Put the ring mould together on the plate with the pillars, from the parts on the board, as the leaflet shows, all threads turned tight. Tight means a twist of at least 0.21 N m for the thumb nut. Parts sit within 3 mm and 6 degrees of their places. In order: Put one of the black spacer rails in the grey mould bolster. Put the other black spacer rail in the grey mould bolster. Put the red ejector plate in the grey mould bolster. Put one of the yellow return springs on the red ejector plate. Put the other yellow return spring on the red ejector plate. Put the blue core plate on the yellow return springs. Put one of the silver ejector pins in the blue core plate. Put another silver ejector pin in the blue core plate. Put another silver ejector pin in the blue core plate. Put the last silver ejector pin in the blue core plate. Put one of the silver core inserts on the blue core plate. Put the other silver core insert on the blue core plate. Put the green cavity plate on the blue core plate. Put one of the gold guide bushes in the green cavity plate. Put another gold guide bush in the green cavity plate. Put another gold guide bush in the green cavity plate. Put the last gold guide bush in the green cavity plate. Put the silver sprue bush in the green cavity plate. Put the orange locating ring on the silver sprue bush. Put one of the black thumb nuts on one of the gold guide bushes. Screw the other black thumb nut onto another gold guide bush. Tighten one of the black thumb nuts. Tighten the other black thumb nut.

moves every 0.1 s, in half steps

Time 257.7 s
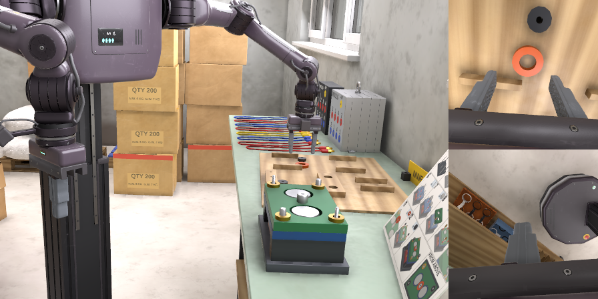C514 R434582445500600500427500568000e365485440 L574605654500600499600500499066e512493653

hold
hold
L500518506e520492486
L504538510e539494471
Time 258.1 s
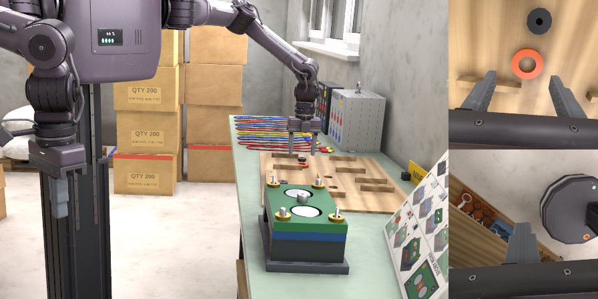C514 R434582445500600500427500568000e365485440 L574608655500600499600500499066e513492652

L506544508e541500467
L507540507501500499500
L500532506
L497520503
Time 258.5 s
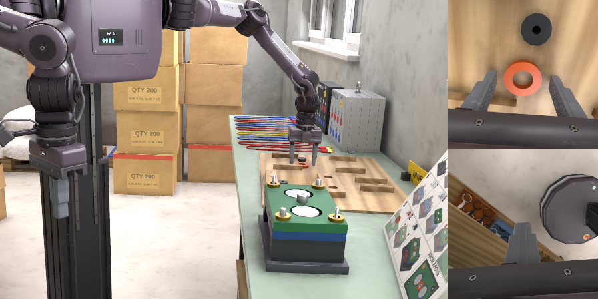C514 R434582445500600500427500568000e365485440 L575617656500600500600500499066e521493646

L496508501
hold
hold
L497498500500500500472
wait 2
